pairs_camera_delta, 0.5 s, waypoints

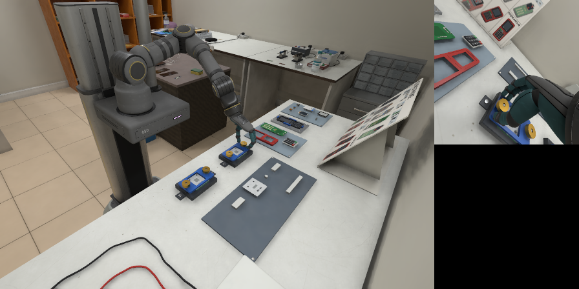R 101 -7 825, -3 81 59, 72 42 -55, 34, tips 12 16 104, 20 62 105, 5 63 105. Base. Camera 1315, 4 -81 -59

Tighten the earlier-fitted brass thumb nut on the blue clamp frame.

position x=-11 y=-9 z=-22 rotation rx=-0.2 ry=-0.3 rz=+0.4 grip=+4 thumb thumb_x=+0 thumb_y=-1 thumb_z=+1 index index_x=+0 index_y=+2 index_z=+0 middle middle_x=+0 middle_y=+1 middle_z=+0 | base forward=+0 left=+0 turn_left=+0.0
